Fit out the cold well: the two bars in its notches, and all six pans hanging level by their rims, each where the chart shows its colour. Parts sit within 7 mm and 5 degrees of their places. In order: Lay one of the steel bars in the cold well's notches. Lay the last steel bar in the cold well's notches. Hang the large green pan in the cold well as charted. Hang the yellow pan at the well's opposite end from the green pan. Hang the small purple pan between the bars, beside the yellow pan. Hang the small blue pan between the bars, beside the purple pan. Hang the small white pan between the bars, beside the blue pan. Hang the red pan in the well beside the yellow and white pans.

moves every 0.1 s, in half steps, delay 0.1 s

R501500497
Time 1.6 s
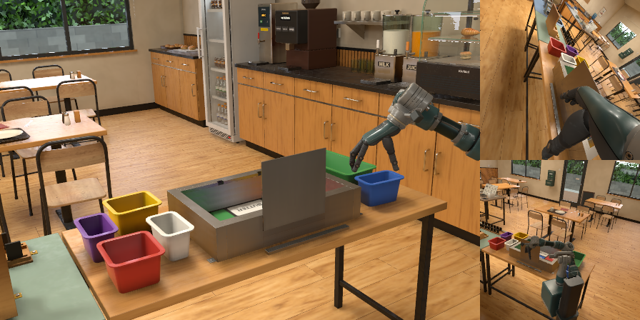C518 R595618589500600501400500509096t515488623i521606624m504606625r487607622l472604602e642592666

R501496497
R501486497e500488500
R504472499e500472500
R504458499e500462500
R503450497e499458498
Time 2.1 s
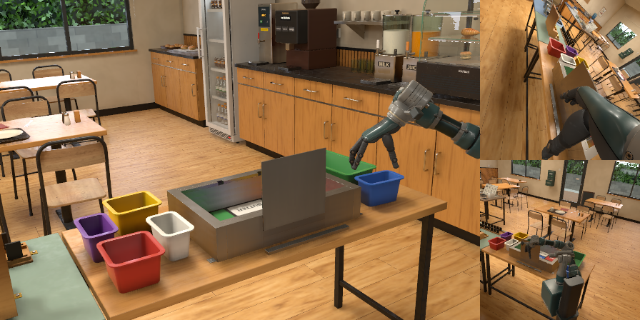C518 R595615589500600500400500509096t515488623i521606624m504606625r487607622l472604602e642589666

R501448497e499456498
R503450497e499454498
R501454497e500456500
R501456497e500458500
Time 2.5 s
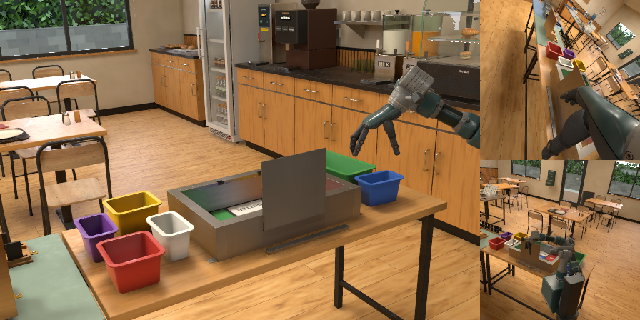C518 R595605589500600500400500509096t515488623i521606624m504606625r487607622l472604602e642580665

R501460497e498460501
R503458497e498458501
R503454497e500456500
R503456497e500458500
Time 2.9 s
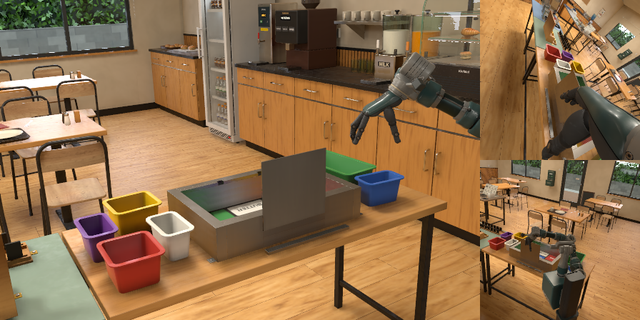C518 R595597589500600500400500509096t515488623i521606624m504606625r487607622l472604602e642571665

R501458497e498460501
R501456497e498458501
R502454499e498456501
R504462499e499458503
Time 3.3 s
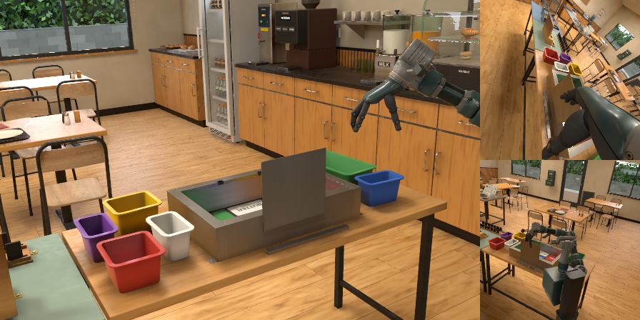C518 R595587589500600500400500509096t515488623i521606624m504606625r487607622l472604602e642562665

R503474497e497470503
hold
R501498497
hold
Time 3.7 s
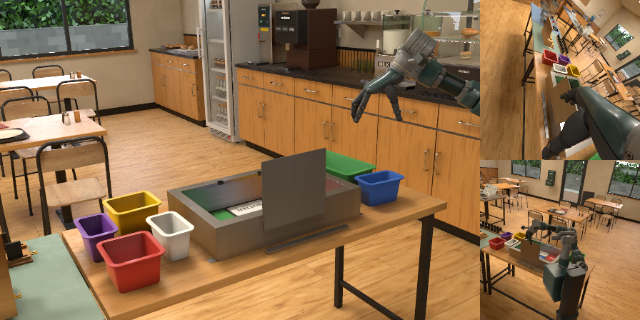C518 R595581589500600500400500509096t515488623i521606624m504606625r487607622l472604602e642555666

hold
hold
hold
R502500495
R505504490495500498500
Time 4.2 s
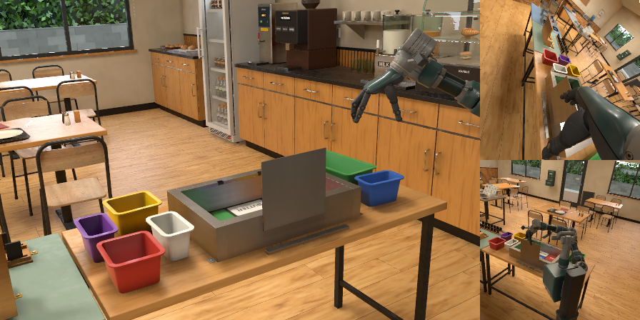C518 R595582589500600500400500509096t515488623i521606624m504606625r487607622l472604602e642555666

R508510482489500493500e497506503
R513516476483502487500e497508503
R516520469476502485500e495514504
R521524458470504481500e491520505
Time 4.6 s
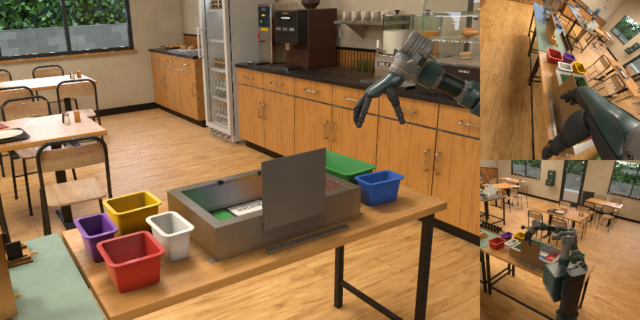C518 R597584585506599491401507509096t515488623i521606624m504606625r487607622l472604602e641556666

R527526450463506475500e491522505
R533526444459508468500e489526506
R538522440454512461500e490528508
R542514434450516454500e490530508
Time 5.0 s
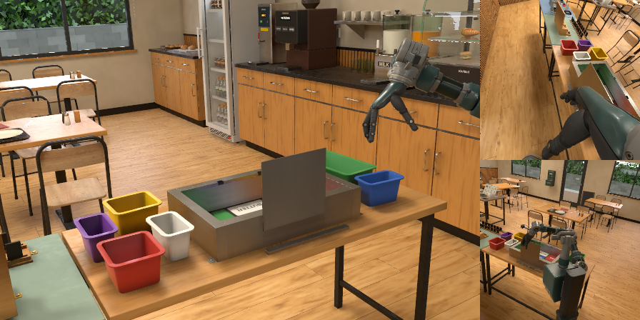C518 R603589574523591465404528509096t515488623i521606624m504606625r487607622l472604602e639560667

R545506431445520448500e490532508
R546494428442526440500e488540509
R543482429441530432500e488542509
R538470433440534422500e489544510
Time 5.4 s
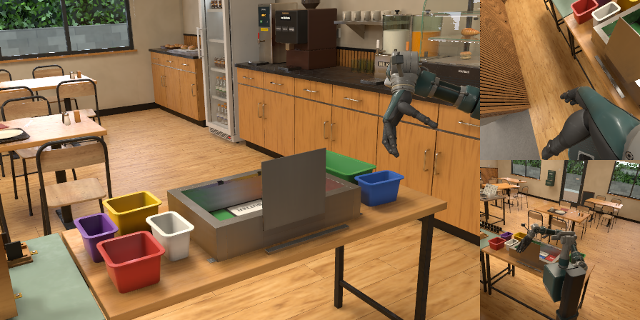C518 R611589561542562434420560506096t515488623i521606624m504606625r487607622l472604602e637567669

R526458442440538411500e490550512
R512448451441540402500e492550513
R492444460444542392500e494550513
R471444472447544383500e493556509
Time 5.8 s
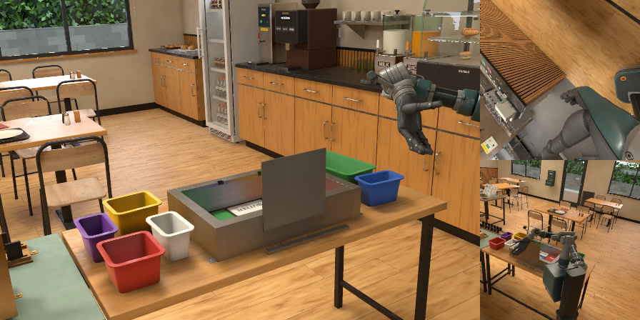C518 R617579547540501408469594487096t515488623i521606624m504606625r487607622l472604602e636576671

R448450487450544371500e493562509
R428464500451542364500e498560513
R410484515453542357500e501558515
R396512525455540352500e500564511
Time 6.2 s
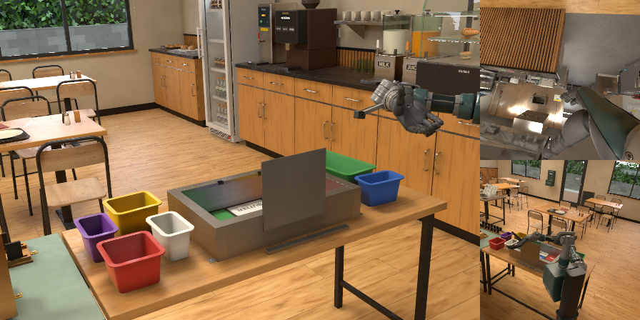C518 R605567544487453413542577452096t515488623i521606624m504606625r487607622l472604602e635586673

R392538530456540348500e500560506
R397574526458538347500e503556501
R414592514462538354500
R444596486473538372500
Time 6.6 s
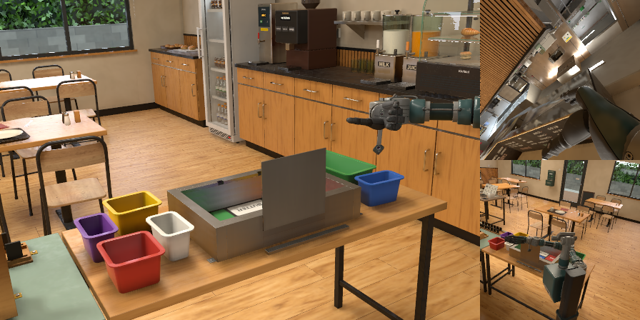C518 R578577552420490441560481422096t515488623i521606624m504606625r487607622l472604602e635597674

R476596456487538394500e481488447
R502582435502536418500
R518570432511538436500
R525566444518542449500e485418412
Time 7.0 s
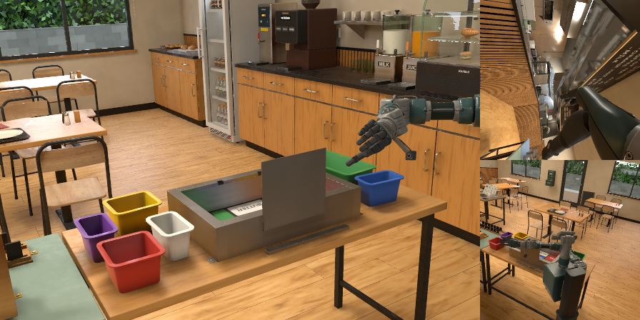C518 R573598544420546462511449415096t515488623i521606624m504606625r487607622l472604602e632596665

R521564469515550454500e493410415
R506560500505560456500e499432426
R496564525494570453500e500470441
R489564546483578453500e500490458
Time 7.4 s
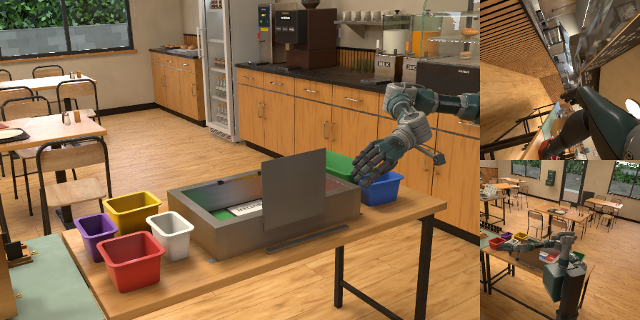C518 R576611540430571490469458415096t515488623i521606624m504606625r487607622l472604602e630582649

R489560557476580458500e499502467
R490556561472580463500e498512477
R494552560472578470500e498518482
R499546558474576475500e498518482
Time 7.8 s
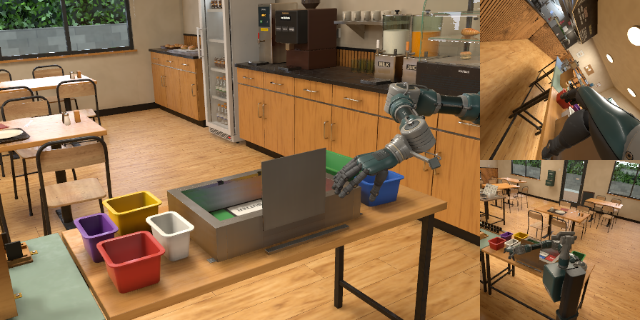C518 R574626553459591510415466460096t515488623i521606624m504606625r487607622l472604602e630581642

R504540554478572480500e498516484
R508536552482568485500e498516484
R511532549486562490500e498520490
R512526545489556493500e498520490
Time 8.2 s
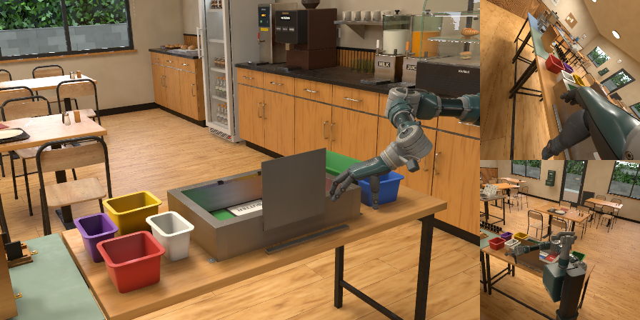C518 R575634564477597510404476512096t515488623i521606624m504606625r487607622l472604602e629584639

R514520538492552495500e500516487
R514516533495546498500e500512489
R515514529496540499500e500508489
R513510525497532499500
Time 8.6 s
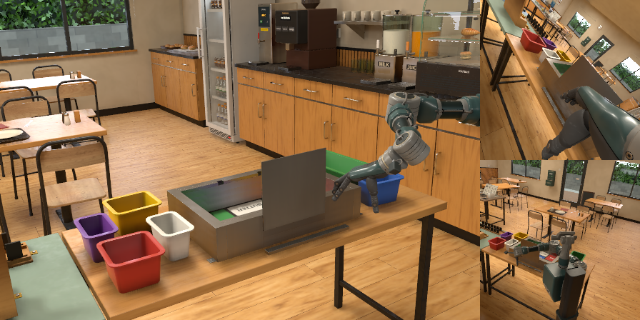C518 R578639572484598511413481546096t515488623i521606624m504606625r487607622l472604602e629588637

R512508521498526501500
R510504516500520500500
R508504510500514500500
R504502505500508500500
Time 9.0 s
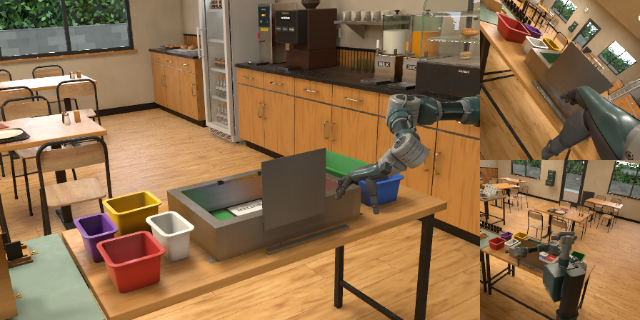C518 R580640576487598512423482561096t515488623i521606624m504606625r487607622l472604602e629589636

R503500503
hold
hold
hold
hold
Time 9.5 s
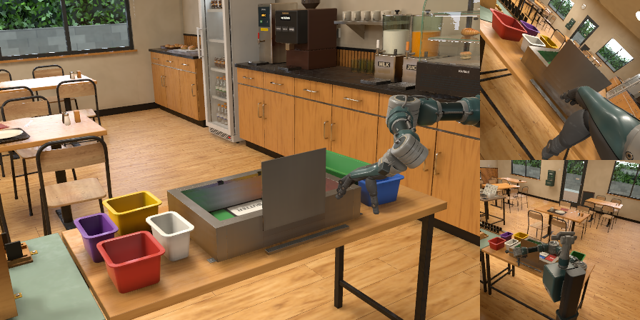C518 R580640577487598512424482563096t515488623i521606624m504606625r487607622l472604602e629590636

hold
hold
R504498499
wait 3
R491516510501506502500t500505501i500495501m500495500r500495500l500497502
R480532522499510503500
R468550535498514501500t500504501i500495501m500495500r500495500l500497502
R462558543498516501500t500504501m500499500r500497500l500497501e500548511
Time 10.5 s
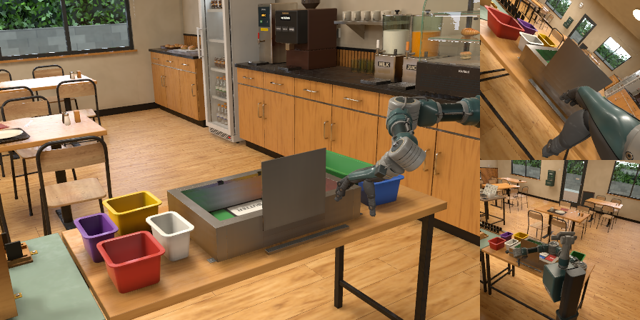C518 R579642578486598512426482565096t515490624i521603625m504604625r488604622l472603603e629592636

R458566549499518503500t500509502i500496501m500499500e501558508
R456570550498520505500t500502500i500499500e505564509
R455572552498520505500t500505501i500498501m500498500e506562504
R457570552499520503500t500507501i500496501m500497500
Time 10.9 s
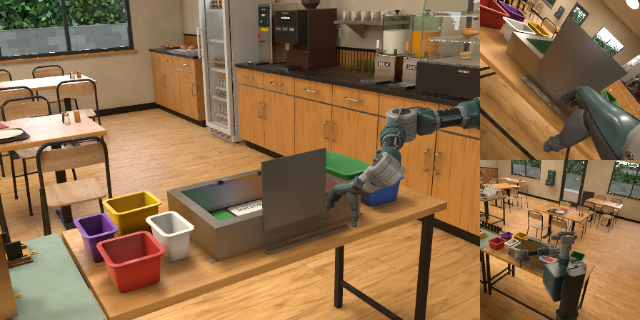C518 R569657589487598512436482574086t515498625i521598626m504601625r488600622l472599605e629602639

R458568549499518503500t500497499i500501499m500499500l501498501
R462562543499514503500i500502499e511546490
R469556539499510503500e511546490
R476550534499506503500
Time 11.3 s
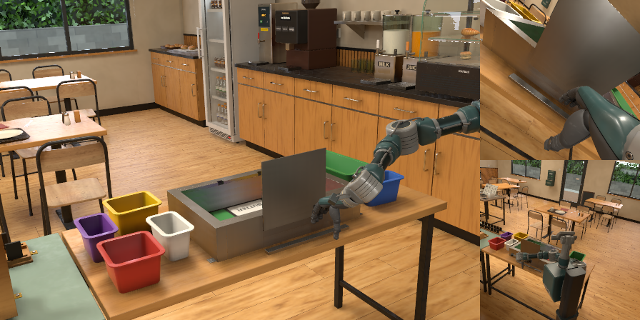C518 R560671599487598513446482582086t515498625i521598626m504599625r488600622l472598605e631612638

R484536525t500499500
R491524516501502502500
R497512510
R499508504
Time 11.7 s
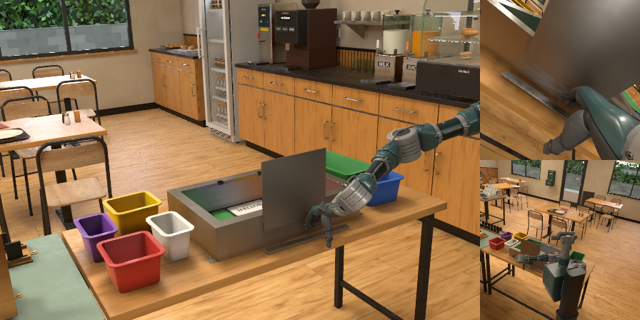C518 R556679604487598513448482584090t515494624i521599625m504599625r488600622l473597606e632618637

hold
R500500500
hold
hold
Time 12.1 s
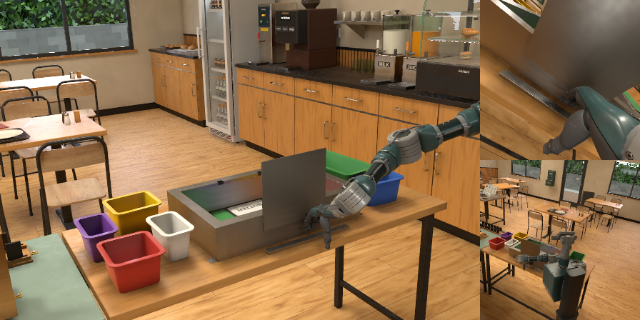C518 R555680605487598513449482584090t515494624i521599625m504599625r488600622l473597606e632618637

hold
R496506501498498501500
R491514505
R491520505499498503500
R494522502499498503500
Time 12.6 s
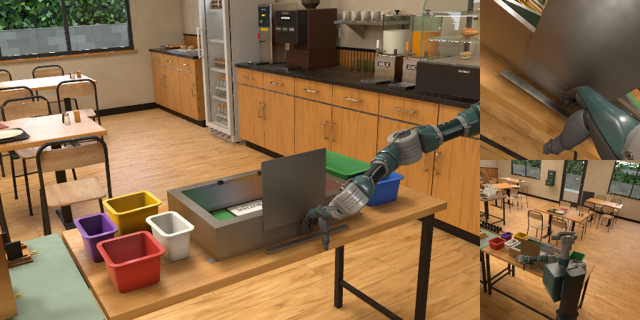C518 R553682606486598512448482584090t515494624i521599625m504599625r488600622l473597606e633619636

R498522501
R502518499
R505510492
R510502486
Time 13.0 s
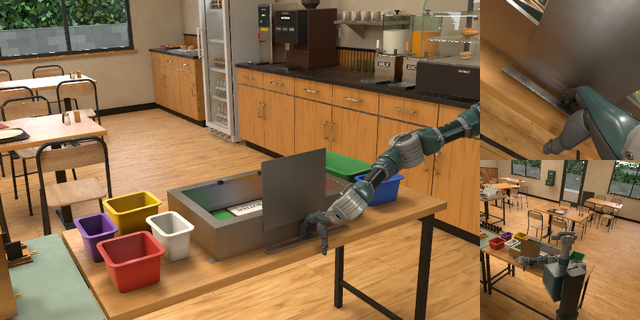C518 R553686606485598511448483584090t515494624i521599625m504599625r488600622l473597606e634621635

R514498480
R517498477
R515498477i500499500
R513498483
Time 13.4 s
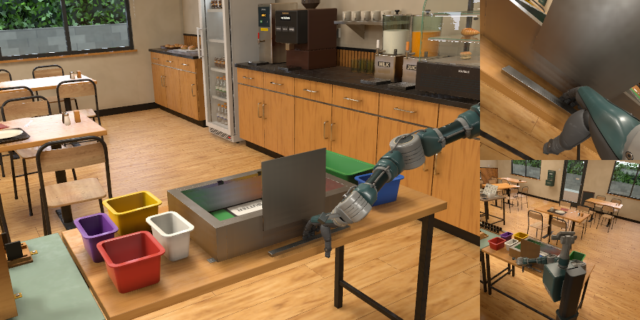C518 R555687602485598511448482583091t515494624i521600625m504600625r488600622l473597606e634622633

R509500488
R505500496
R501496504497500499500
R497492510497500497500t500503500i500497500m500497500r500497500l500498501
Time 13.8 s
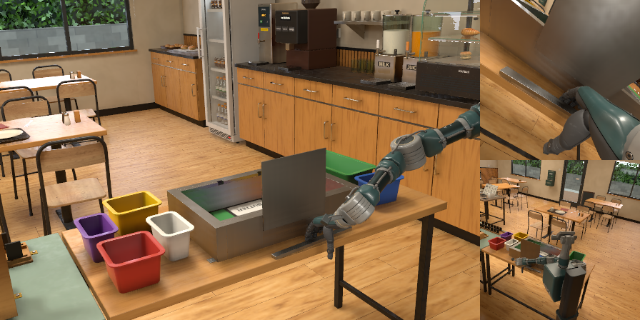C518 R556687600485598511448482583090t515494624i521599625m504600625r488600622l473597606e634622632

R493488515494500496500t500505500i500495500m500495500r500495500
R491488516492500496500t500508500i500495500m500492500r500493500l500496502
R492490518492500496500t500505500i500495500m500495500l500495502
R493492515492498495500t500506500i500493500m500493500r500493500l500493503
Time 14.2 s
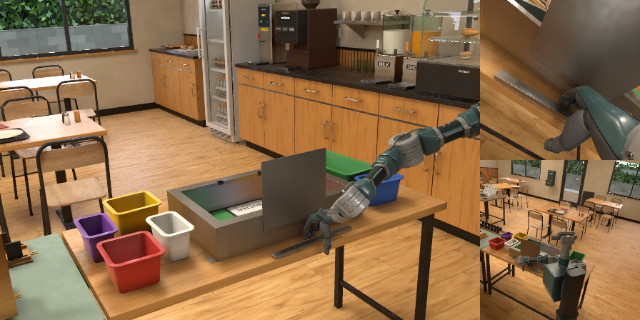C518 R554685603488599507447488584078t515501624i521594625m504593625r488594622l473594607e633621635

R492494513492498495500t500505500i500489500m500495500r500490500l500492502
R492494513492500495500t500507500i500493500m500493500r500493500l500492501
R496496512492500495500t500511500i500491500m500490500r500491500l500496500
R495494510492500495500t500511500i500493500m500488500r500494500l500495500
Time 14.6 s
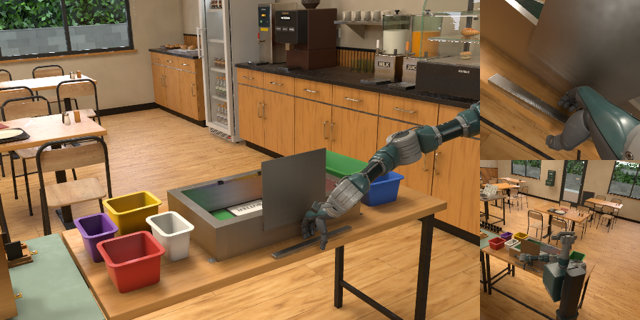C518 R553684606492600501447495584063t515507624i521584625m504586625r488585622l473584610e633620639

R497496510492500496500t500511500i500489500m500488500r500489500l500491500
R496498508t500509500i500495500m500495500r500495500l500491500
R499500504t500503500i500495500m500495500r500495500l500497500
Rt500503500i500497500r500497500l500498500
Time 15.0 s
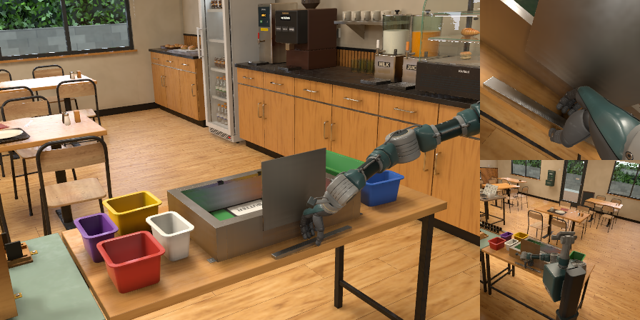C518 R552684608494600496446500584040t515520625i521574625m504574625r488576622l473576609e633620641

R504498499m500498500
Rt500510498i500494499m500497499
R504498499500498500500t500501500i500499500m499500500
R504502499500494500500i500501500m499500500
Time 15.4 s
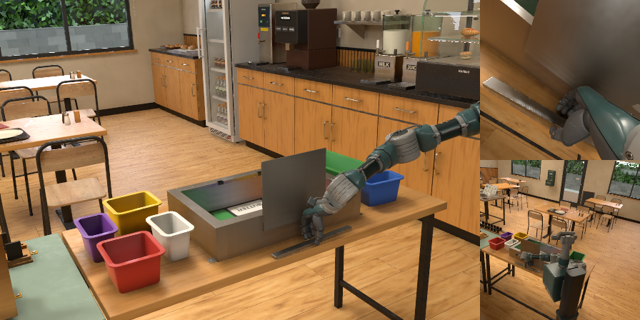C518 R552683608494600497446500584031t515525624i521570625m504571625r488573622l473575609e633620641

R505506496500488500500m500501501
R507510495500488500500e499500509
R506510498
R502498499500502500500
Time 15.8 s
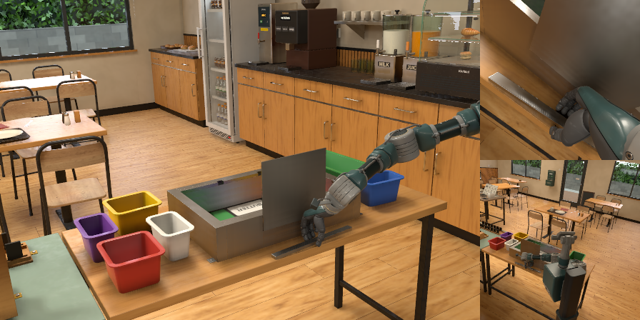C518 R552684608494600496441499580035t515522625i521572625m504571625r488573622l473574609e633620644

R501498497500502500500
hold
hold
hold
hold
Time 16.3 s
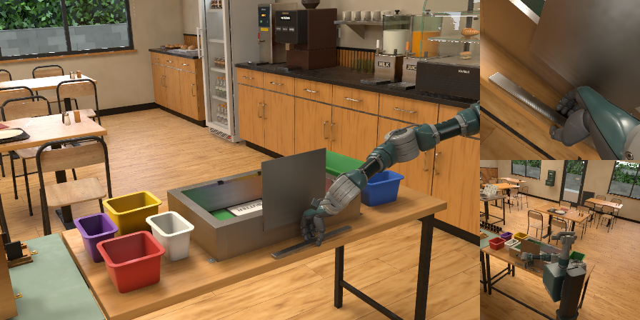C518 R552684608494600497441499581035t515522625i521572625m504572626r488573622l473574609e632619644

R504502501499498498500t500503500i500497500m500497500r500496500l500498500
R503504501499496498500t500504500i500499500m500499500r500494500l500494500
Rt500509498i500496499m500497499r500494500l500494500
R503504497t501513497i500494499m500496499r500495500l500494500
R505502496t501512497i500494499
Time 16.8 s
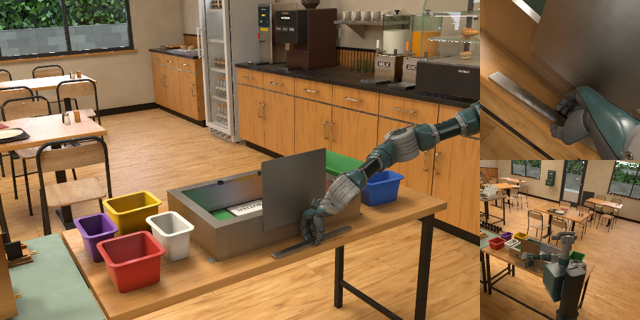C518 R552684608495600496440500580029t515526624i521570625m504570625r488568622l473570610e633619644

hold
Ri500495499m500497500r500498499l500498500
Rt500506499
Ri500494499
Rt500507498l500499500
Rt500508498m500498500l500498500
hold
Rm500497500
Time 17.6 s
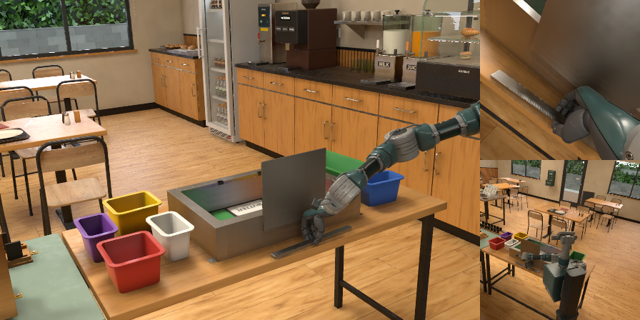C518 R552685608495600496440500580018t516533623i521566625m504566624r488565621l472564610e633620645

Ri500494499r500499500
R503500497
R504490494
R508476493t500510497i499493498l500499500
R515454495
R526438497
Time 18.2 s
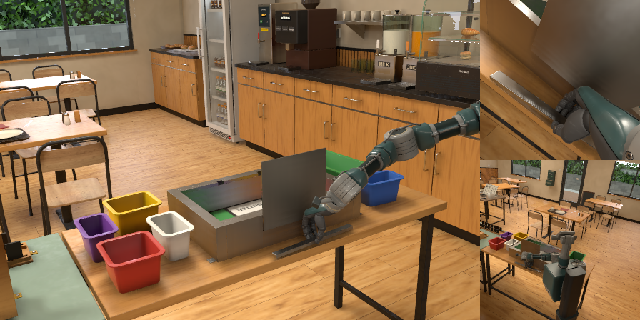C518 R553682607495600496440500580018t516533623i521566625m504565625r488565621l472563610e632619645

R539426503500496500500
R550422508500492500500
R559420517500486500500
R566426525500482500500
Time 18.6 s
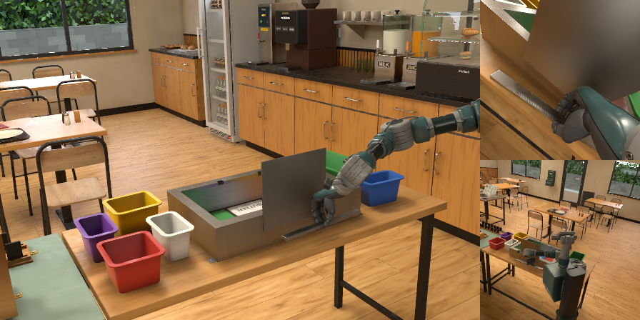C518 R561667608495600496437500577018t515533623i521565625m504565625r488565621l472562609e632614655

R574432535500474500500
R578440540499468498500
R579444544499464498500
R578448544499462498500e543468595
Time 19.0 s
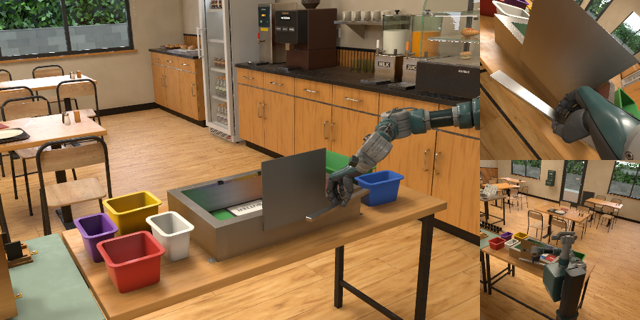C518 R574656614495600495425500566018t515533623i521565625m504565625r488565621l472562609e636609674

R571452545500462500500e551472594
R561458546500462500500e558478590
R549468548501462497500e561484582
R537476550501462497500e562484573
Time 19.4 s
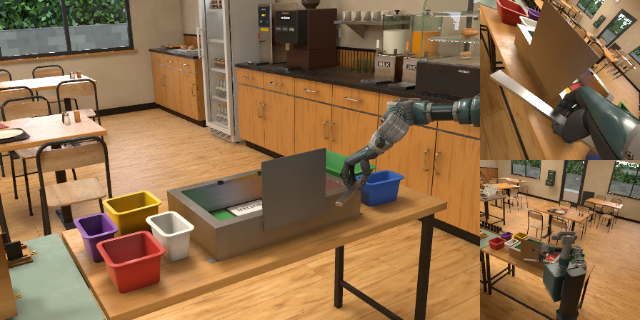C518 R590645625496600494409499541018t515533623i521565625m504565625r488565621l472562609e646604694

R526484550499462498500t501510497m500496499e568488571
R519488548500462500500e571492566
R516490550500462500500e569492556
R516492550499462498500e570488552
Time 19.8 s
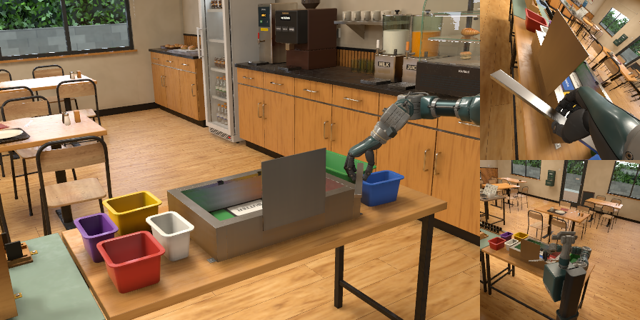C518 R595642636498600494401499515018t515532623i521565625m504565625r488565621l472562609e660601708

R515492548499464498500
R514490546500466500500
R514492538500470500500
R510494528500478500500
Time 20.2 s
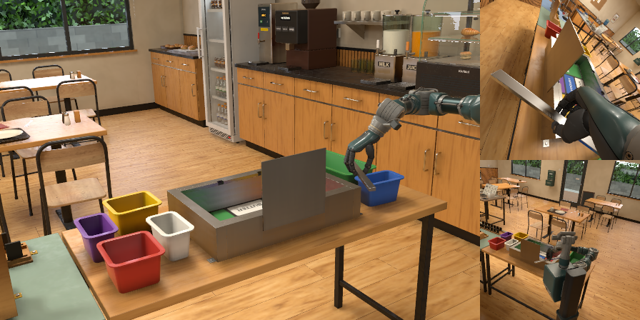C518 R597641647500600494401500490018t515532623i521565625m504565625r488565621l472562609e673599717

R505496515500488500500
hold
hold
R501498497500500500500
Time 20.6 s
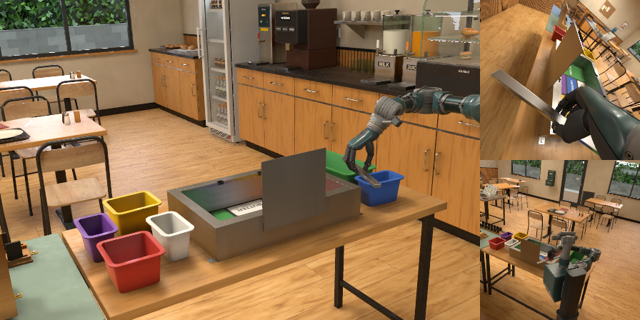C518 R598640650501600493402500482018t515532623i521565625m504565625r488565621l472562609e678599720

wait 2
E498500
E483504
E454510
E418517
